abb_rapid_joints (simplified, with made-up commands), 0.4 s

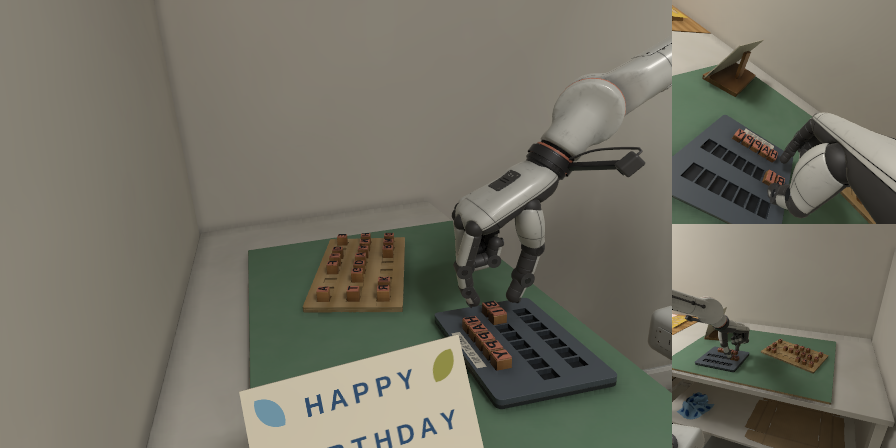R joints 18 -17 136 10 26 -28, 506 -99 72, 5 1 -100, 98 -17 5, 24, tips 22 35 176, 22 97 178, 9 62 96, -14 58 85, -31 57 77. Torso joints 410. Base. Camera 890 456 431, -25 -91 -34, -95 30 -9
MoveAbsJ [18.5,-16.6,135.5,9.8,26.2,-27.9], v10, fine, tool0;
g_MoveTo 23.8;
Set_thumb [21.6,34.7,176.4];
Set_index [21.6,97.2,178.0];
Set_middle [9.4,62.4,95.7];
Set_ring [-13.9,58.2,85.2];
Set_little [-31.0,56.9,77.2];
Set_torso [409.8];
Set_base [0.0,0.0,0.0];

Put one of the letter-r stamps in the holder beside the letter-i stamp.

MoveAbsJ [21.7,-6.3,123.4,0.1,27.5,-16.1], v300, fine, tool0;
g_MoveTo 25.1;
Set_thumb [21.8,34.7,176.4];
Set_index [21.5,98.3,178.0];
Set_middle [9.3,62.0,102.0];
Set_ring [-13.9,57.3,92.8];
Set_little [-30.0,55.1,83.6];
